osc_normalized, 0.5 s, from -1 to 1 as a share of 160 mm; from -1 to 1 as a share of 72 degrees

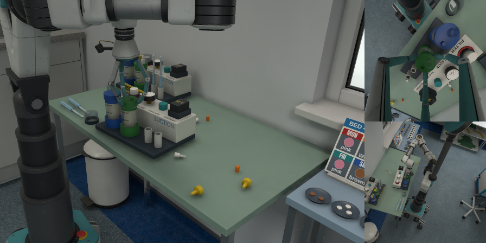R 273 -128 941, 2 0 -100, 95 32 2, 51, tips 0 -31 198, 28 17 199, -28 17 199. Base. Camera -241 -1096 1394, 55 72 -44, 80 -59 3

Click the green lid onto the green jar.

[-0.001, 0.002, -0.084, 0.000, 0.000, 0.000, 0.59, 0.000, 0.000, 0.000, 0.000, 0.000, 0.000, 0.000, 0.000, 0.000, 0.000, 0.000, 0.000]
